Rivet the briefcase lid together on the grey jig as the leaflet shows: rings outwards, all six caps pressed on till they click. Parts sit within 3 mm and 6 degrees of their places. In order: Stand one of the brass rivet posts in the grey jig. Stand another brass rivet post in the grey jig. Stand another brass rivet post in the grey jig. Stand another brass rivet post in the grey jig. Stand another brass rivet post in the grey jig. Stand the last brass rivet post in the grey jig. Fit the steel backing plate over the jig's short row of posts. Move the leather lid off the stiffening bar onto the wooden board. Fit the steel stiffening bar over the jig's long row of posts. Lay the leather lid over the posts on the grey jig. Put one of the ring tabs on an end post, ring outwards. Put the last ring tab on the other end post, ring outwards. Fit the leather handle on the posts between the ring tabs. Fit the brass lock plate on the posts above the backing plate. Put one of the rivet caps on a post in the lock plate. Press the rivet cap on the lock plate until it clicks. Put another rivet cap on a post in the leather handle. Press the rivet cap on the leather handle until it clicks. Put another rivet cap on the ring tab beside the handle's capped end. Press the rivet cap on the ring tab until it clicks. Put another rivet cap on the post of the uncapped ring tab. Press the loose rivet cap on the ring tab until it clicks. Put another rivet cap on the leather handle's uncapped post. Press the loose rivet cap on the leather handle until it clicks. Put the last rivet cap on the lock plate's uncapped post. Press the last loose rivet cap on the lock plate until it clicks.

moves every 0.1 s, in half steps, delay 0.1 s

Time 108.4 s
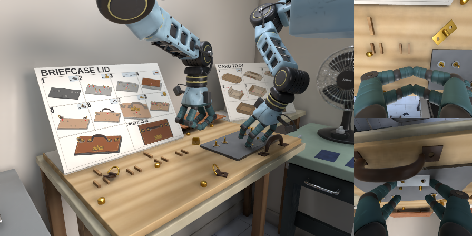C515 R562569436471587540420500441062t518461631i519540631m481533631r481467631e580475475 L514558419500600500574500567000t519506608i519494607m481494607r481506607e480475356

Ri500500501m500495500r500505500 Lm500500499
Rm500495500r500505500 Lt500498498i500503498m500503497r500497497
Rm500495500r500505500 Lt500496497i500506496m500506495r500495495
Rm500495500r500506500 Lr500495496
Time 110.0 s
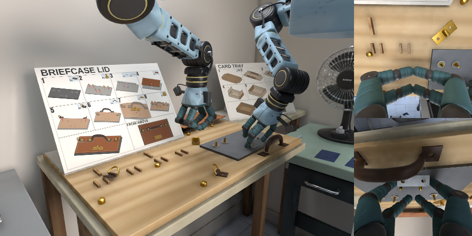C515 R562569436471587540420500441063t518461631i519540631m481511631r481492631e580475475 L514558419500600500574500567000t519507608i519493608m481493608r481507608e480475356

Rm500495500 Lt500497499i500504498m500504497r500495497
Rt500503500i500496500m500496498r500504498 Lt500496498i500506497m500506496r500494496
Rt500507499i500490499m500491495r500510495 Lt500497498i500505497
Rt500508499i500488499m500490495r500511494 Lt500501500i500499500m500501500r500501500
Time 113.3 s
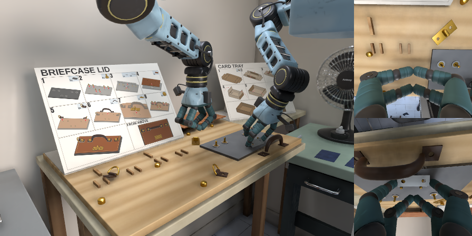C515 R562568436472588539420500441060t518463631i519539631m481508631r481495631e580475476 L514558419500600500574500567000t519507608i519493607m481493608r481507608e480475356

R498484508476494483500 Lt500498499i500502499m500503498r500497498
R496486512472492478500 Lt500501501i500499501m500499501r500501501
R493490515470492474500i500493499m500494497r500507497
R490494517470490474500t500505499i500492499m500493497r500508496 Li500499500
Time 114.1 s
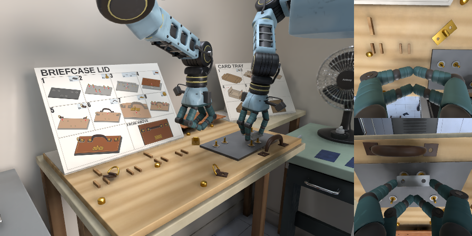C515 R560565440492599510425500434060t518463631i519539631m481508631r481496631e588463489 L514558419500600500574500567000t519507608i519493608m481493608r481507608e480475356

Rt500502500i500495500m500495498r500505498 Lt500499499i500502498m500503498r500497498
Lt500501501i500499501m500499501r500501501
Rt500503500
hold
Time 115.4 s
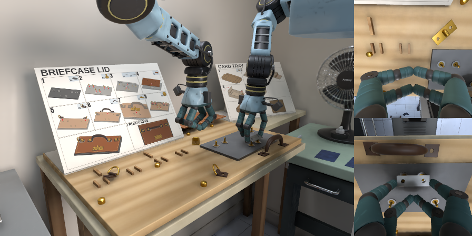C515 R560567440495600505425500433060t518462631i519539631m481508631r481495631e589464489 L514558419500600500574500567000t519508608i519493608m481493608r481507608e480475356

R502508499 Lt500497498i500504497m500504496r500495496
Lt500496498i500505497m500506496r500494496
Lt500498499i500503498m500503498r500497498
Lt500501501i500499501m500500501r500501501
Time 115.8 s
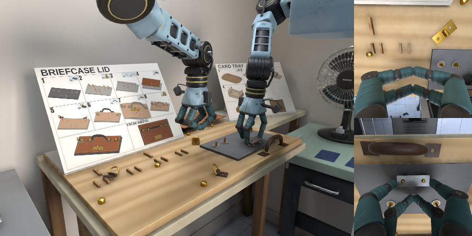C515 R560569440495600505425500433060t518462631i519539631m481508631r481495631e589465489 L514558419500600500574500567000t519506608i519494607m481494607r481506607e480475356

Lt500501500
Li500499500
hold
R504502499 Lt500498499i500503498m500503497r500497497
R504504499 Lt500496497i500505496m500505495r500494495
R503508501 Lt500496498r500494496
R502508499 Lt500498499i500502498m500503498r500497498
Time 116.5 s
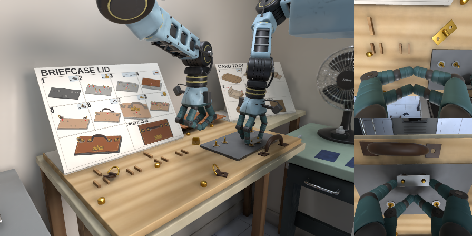C515 R560570440495600505425500433060t518462631i519539631m481508631r481495631e589465489 L514558419500600500574500567000t519506607i519494607m481494607r481506607e480475356

R502508499 Lt500501501i500499501m500499501r500501501
R502506499
R503504501
R503500501
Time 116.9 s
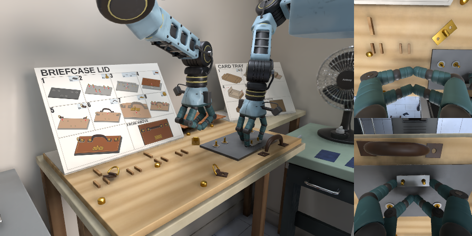C515 R560571440495600505425500433060t518462631i519539631m481508631r481495631e589466489 L514558419500600500574500567000t519507608i519493607m481493608r481507608e480475356

Rt500504500i500494500m500494498r500506497 Lt500498499i500503498m500503498r500497498
Lt500496498i500505497m500506496r500494496
Rt500505500i500493499m500493497r500507497
hold
Lt500498498i500504497m500504497r500496497
Rt500504500 Lt500499498i500503497m500503497r500497497
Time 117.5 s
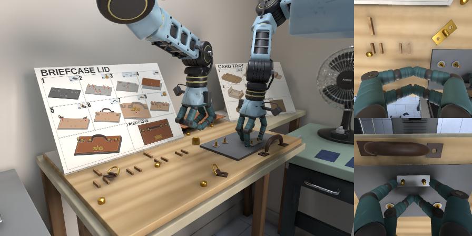C515 R560571440495600505425500433060t518463631i519539631m481508631r481496631e589466489 L514558419500600500574500567000t519506608i519494607m481494607r481506607e480475356

Rt500502500i500497500m500497499r500503499 Lt500502500i500499500m500499500r500501500
Rt500499500i500501500m500501500r500499500
Rt500498500i500503500m500503500r500498500 Li500498501
R503498501t500495500i500504500m500504500r500496500 Lt500499500i500501500m500501499r500499499
Rt500487500i500511500m500518500r500482500 Lt500497498i500504498m500504497r500496497
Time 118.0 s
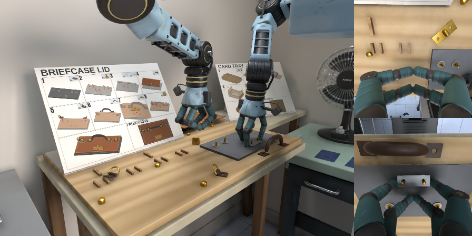C515 R560571440495600505425500433063t519462631i519541631m481510631r481494631e589466489 L514558419500600500574500567000t519508608i519493607m481493607r481507607e480475356

Rt500475499i500522500m500541500r500459500 Li500505497m500505497r500495497
Rt500479500i500521500m500542500r500455500 Lt500497498
R502500499t500490500i500512500m500531499 Lt500501501i500499501m500499501r500501501
Rt500503500i500500499 Li500498501
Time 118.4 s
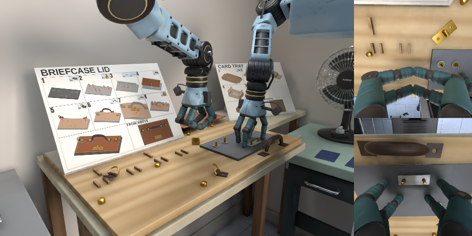C515 R560571440495600505425500433102t518440631i519558632m481540633r481463633e589466489 L514558419500600500574500567000t519507607i519494607m481494607r481506607e480475356

Rt500507500i500493500
Rr500497499
Lt500498499i500503498m500503498r500497498
Ri500498500 Lt500496497i500505496m500505496r500495496
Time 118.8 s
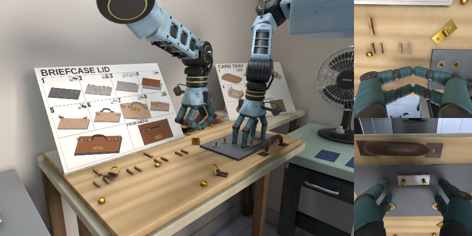C515 R560571440495600505425500433096t518444631i519557631m481554631r481446632e589466489 L514558419500600500574500567000t519508608i519492608m481493608r481507608e480475356

Lm500505496
Lt500499499i500502499m500502499r500498499
R503498501 Lt500501501i500499501m500499501r500501501
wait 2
R502498499
Lt500498499i500503499m500503498r500497498
Lt500496498i500505497m500505496r500495496
Lm500505496r500495496
R503496501 Lt500499499i500502499m500502499r500498499
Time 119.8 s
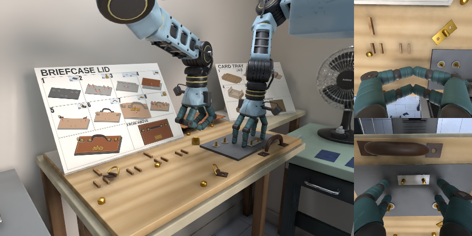C515 R560570440495600505425500433094t518445631i519555631m481555631r481445631e589466489 L514558419500600500574500567000t519506608i519494607m481494607r481506607e480475356

R504488499 Lt500501500i500499500m500499501r500501501
R504474502500494500500
R503460505499482498500 Lt500501500
R506450520499466496500
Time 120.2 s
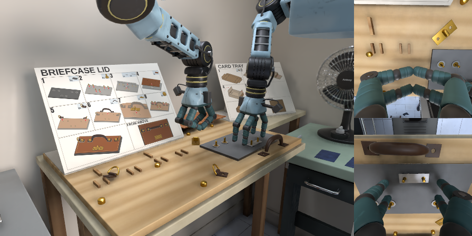C515 R560568440495600505427500432094t518445631i519555631m481555631r481445631e589464489 L514558419500600500574500567000t519507608i519493608m481493608r481507608e480475356

R509446540498450494500 Lt500498499i500503498m500503498r500497498
R511452548495440493500e480370475 Lt500496498i500505497m500506496r500494496
R512464545497448495500e445344421 Li500505497
R508478533501468497500e442376413 Lt500499499i500502499m500502499r500498499
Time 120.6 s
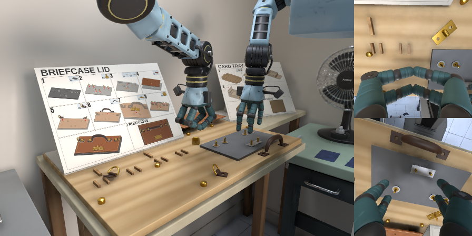C515 R562559447497600501453499412094t518445631i519555631m481555631r481445631e587444487 L514558419500600500574500567000t519506608i519494607m481494607r481506607e480475356

Re468438444 Lt500501500i500499500m500499500r500501500
hold
Li500499500
Lm500501500
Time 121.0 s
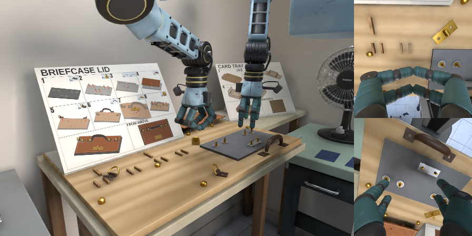C515 R562557449497600502458501409094t518445631i519555631m481555631r481445631e583436480 L514558419500600500574500567000t519507608i519493607m481493608r481507607e480475356

Lt500498499i500503499m500504498r500496498
R503500501500506500500 L502498503t500498501i500503500m500503500r500497500
R501500509500526500500 L505498514t500511515i500489516m500488516r500512516
R500500524500554500500 L508498529t500533524i500459526m500456526r500544526
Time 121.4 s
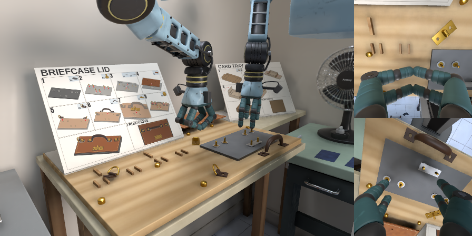C515 R562557450498600502454501411094t518445631i519555631m481555631r481445631e583436480 L514558419500600500574500567000t519508612i519492610m481492611r481508611e480475357

R498500543500586500500e536518545 L512498545t500555520i500445521m500441521r500559521
R497500558501610502500e565544576 L513498557m500452510r500548510
R496498571501624502500e601574600 L514498563i500471500m500470499r500530499
R496498578501630502500e619598598 L514496566t500511498i500486498
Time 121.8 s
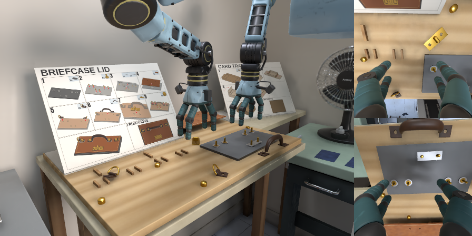C515 R561557458499600503412501452094t518445631i519555631m481555631r481445631e593442492 L516558428500600500574500567104t519561632i519441632m481438633r481562633e481477366

R497500583501630502500e626608580 L516496565e506506540
R498500584501632502500e611592555 L514496563m500499499r500501499e515508557
R498500584501630502500 L513498561
R497500583502630503500 L512498562
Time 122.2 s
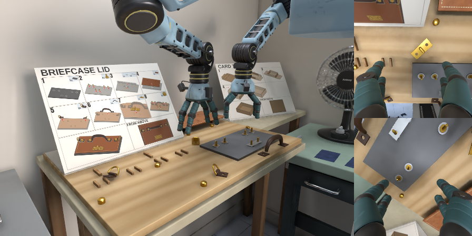C515 R560557473502600503404501529094t518445631i519555631m481555631r481445631e612458503 L518557440500600500574500567112t519566631i519435631m481433631r481567631e483478376

R495500581502630503500 L512496562
R494500579502630503500 L512496560m500501500r500499500
R494498579501630504500 L510498546
R494498579501630504500 L507498531
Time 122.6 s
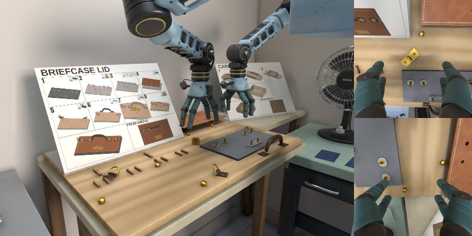C515 R559557487502600502453499588094t518445631i519555631m481555631r481445631e619461504 L520557450500600499574500567112t519566631i519434631m481434631r481566631e487480385

R494498579501630504500e517506503
R493498578501630504500 L503498505
R493498571501630504500
R495498559499624503500
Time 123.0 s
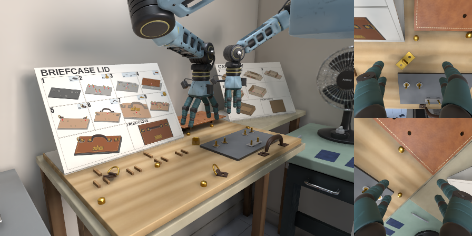C515 R558557499501600500520499598094t518445631i519555631m481555631r481445631e622462505 L520557452500600500574500567112t519566631i519434631m481434631r481566631e488480386

R497498541499604503500
R500498524501576502500
R501498512501544502500
hold
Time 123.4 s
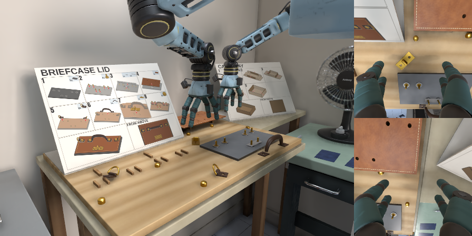C515 R557557507500600499571500570094t518445631i519555631m481555631r481445631e623463505 L520557453500600500574500567112t519566631i519434631m481434631r481566631e488480387

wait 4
R501498497
R499498496 L499500496
hold
R499498496
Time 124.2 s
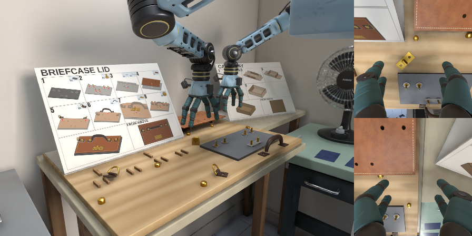C515 R557557507500600500574500567094t518445631i519555631m481555631r481445631e623463505 L520557452500600500574500567112t519566631i519434631m481434631r481566631e488480386

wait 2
L501498497
hold
R501496497
Re501504502 Le498506501
Re504510502 Le496512501
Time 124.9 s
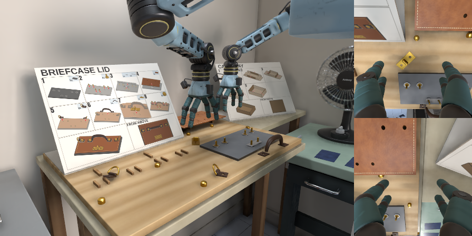C515 R557557507500600500574500567094t518445631i519555631m481555631r481445631e623463505 L520557452500600500574500567112t519566631i519434631m481434631r481566631e487480386

R502498499e507516503 L501498497e493518500
Re508520502 L502496499e493520500
Re509522503 Le493524500
Re509526503 Le493528500
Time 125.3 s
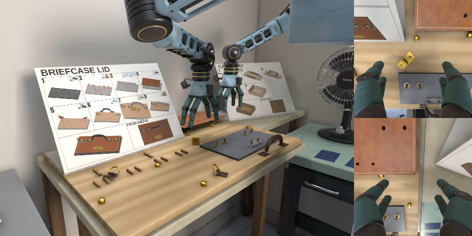C515 R557557507500600500574500567094t518445631i519555631m481555631r481445631e625466506 L520557452500600500574500567112t519566631i519434631m481434631r481566631e486483386

Re509528503 Le492530498
Re510530500 Le493530500
Re508530502 Le494530499
Re508530502 Le496530501
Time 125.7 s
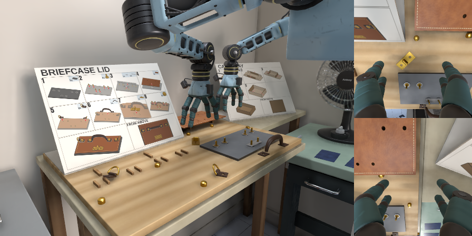C515 R557557507500600500574500567094t518445631i519555631m481555631r481445631e627470506 L520557452500600500574500567112t519566631i519434631m481434631r481566631e485487385

Re507530500 Le496530501
Re507530500 Le496528501
Re504526499 L499500498e496526501
R501500497e503522501 Le497522502
